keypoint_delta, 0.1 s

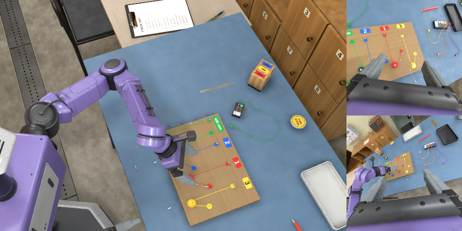R -55 900 163, 65 60 47, 33 34 -88, 94. L 84 1134 444, 60 79 -15, -10 -12 -99, 94. Camera 2142, 2 87 49, 100 -2 0

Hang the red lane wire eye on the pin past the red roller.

done
